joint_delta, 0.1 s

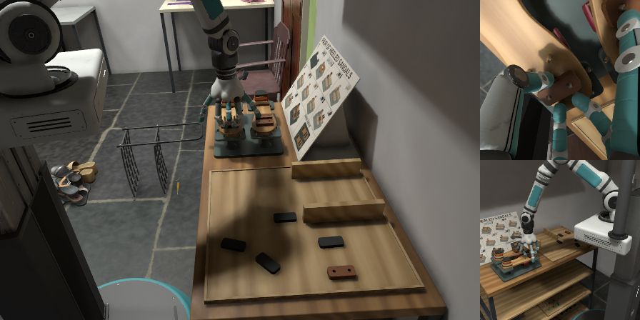R joints -29 46 110 0 24 130, 485 239 899, 0 0 -100, -19 -98 0, 33, tips 0 -25 147, 94 -31 143, 14 20 146, -14 19 147, -89 -29 145. Torso joints 815. Base. Camera 297 -762 1442, 17 81 -56, 97 -24 -4

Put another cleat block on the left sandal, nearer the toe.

R504488506502508494501t500500500i499500500m500500500r500500500l499500499 B500500500
